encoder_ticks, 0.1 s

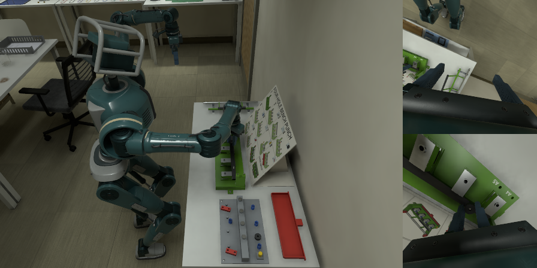R joints 90 19 -100 80 -88 80 -157, 510 -60 61, 0 0 -100, -61 79 0, 24. L joints 3 124 27 115 134 -99 36, 304 321 356, 0 0 -100, 0 100 0, 110. Torso joints 328. Base. Camera 217 -1004 1007, 11 73 -67, 98 -19 -4
3070,2261,913,2959,1041,2961,266,24,2088,3459,2352,3356,3572,925,2455,110,328,0,0,2048

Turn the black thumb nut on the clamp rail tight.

3080,2255,900,2953,1056,2957,582,13,2088,3458,2352,3355,3571,924,2454,110,328,0,0,2048
